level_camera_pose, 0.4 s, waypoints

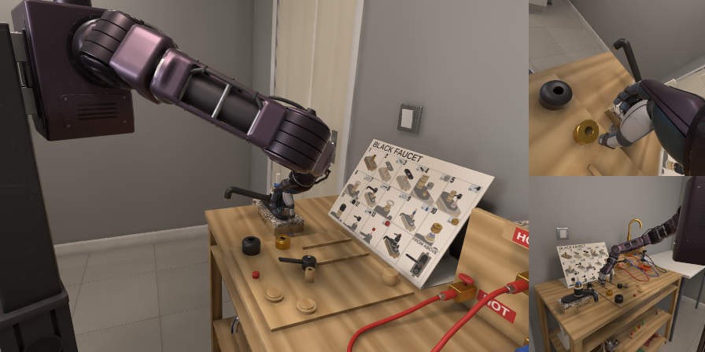R 62 377 805, 0 100 1, -53 0 85, 53, tips 12 6 105, 18 72 105, 3 72 105, -11 72 102, -23 74 92. Base. Camera 474, 1 31 95, 100 -3 0
R515594451500600501447500585053t500500500i500500500m500500500r500500500l500500500 B500500500

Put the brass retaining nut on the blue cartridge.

R516605447501600500449501586053
